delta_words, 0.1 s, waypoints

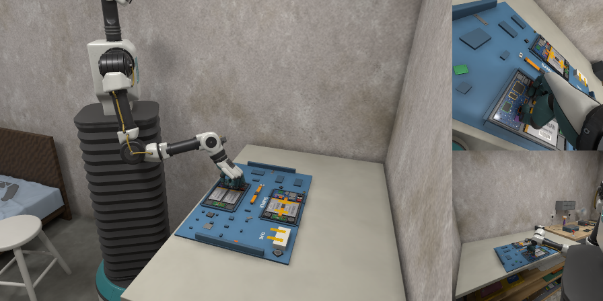R 25 671 1126, -9 100 3, 93 9 -36, 10, tips 18 28 107, 19 61 103, 7 44 74, -10 40 66, -21 39 60. Base. Camera 682, 0 40 91, 100 0 0

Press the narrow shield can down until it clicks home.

R left 5 tipleft 2 open 14t499496500i495520511m500500500r500500500l500500500 B500500500
